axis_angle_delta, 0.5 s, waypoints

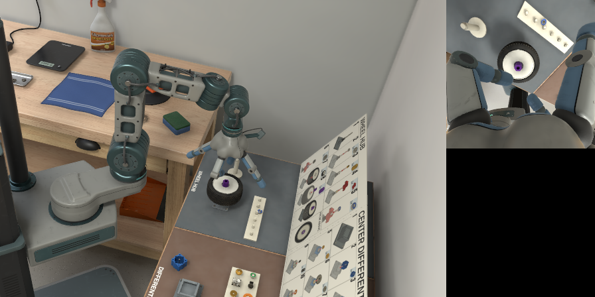R 475 -146 141, 1 0 -100, -83 -56 0, 41, tips 0 -30 128, 122 0 140, 0 30 127, -121 0 141. Base. Camera -200 -1043 1143, 46 63 -63, 86 -50 12

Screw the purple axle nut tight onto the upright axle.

position: -1.4 -0.5 3.8; rotation: 0.41 0.91 -0.13 0.4; gripper: 4.1; thumb: 0.0 0.0 -0.1; index: 0.2 0.0 -0.1; middle: 0.0 0.0 0.0; ring: -0.2 0.0 -0.2
base: 0.0 0.0 0.0
